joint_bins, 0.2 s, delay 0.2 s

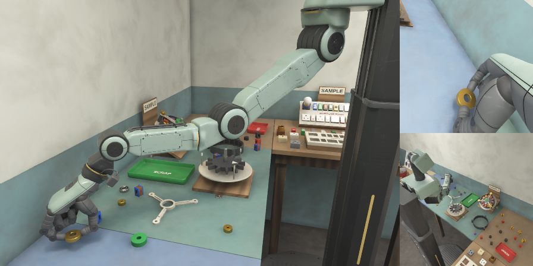R joints -40 52 41 1 -56 5, 681 545 28, -4 6 -100, 81 59 0, 19, tips 22 29 129, 23 81 130, 8 54 76, -14 52 67. Torso joints 583. Base. Camera 204 1029 512, 26 -91 -32, -96 -27 0

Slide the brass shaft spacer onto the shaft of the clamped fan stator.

128 128 128 128 127 128 9 128 128 128 128 128 128 128 128 128 128 128 128 143 128 128 128
